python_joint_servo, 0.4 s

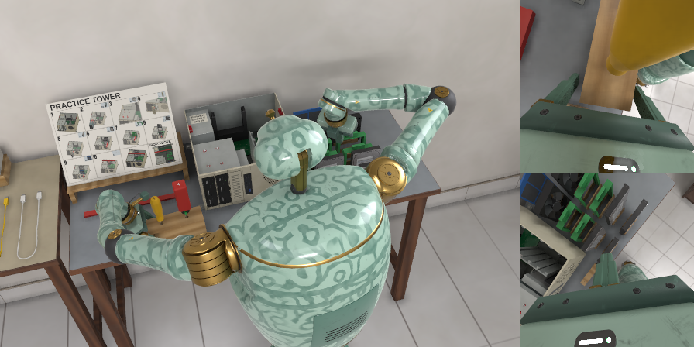R joints 123 69 -109 134 -138 120 75, 386 -338 1080, 20 -28 -94, -82 -58 0, 0. L joints 69 36 -79 46 137 -87 -75, 552 275 824, -9 -52 -85, -98 17 0, 96. Torso joints 345. Base. Camera -684 432 2238, 65 -29 -70, -46 -88 -6
right.servo_j([2.154, 1.207, -1.899, 2.331, -2.401, 2.097, 1.317])
right.gripper.move(0.000)
left.servo_j([1.196, 0.627, -1.379, 0.798, 2.391, -1.526, -1.316])
left.gripper.move(0.096)
torso.move(0.345)
base.move(0.000, 0.000, 0.000)

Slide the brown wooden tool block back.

right.servo_j([2.154, 1.206, -1.899, 2.330, -2.401, 2.096, 1.318])
left.servo_j([1.197, 0.619, -1.378, 0.784, 2.394, -1.533, -1.321])
left.gripper.move(0.030)
